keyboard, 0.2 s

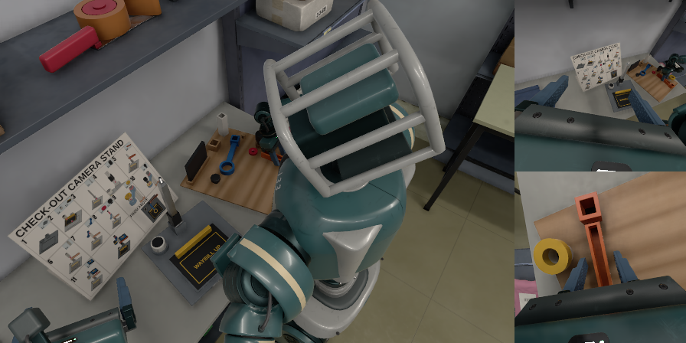R 77 1006 872, 30 94 -16, -47 0 -88, 48. L -261 501 164, -42 50 76, 90 14 41, 110. Base. Camera 1039, -1 78 62, 100 1 0

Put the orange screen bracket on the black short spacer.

R> d2 f3 s1
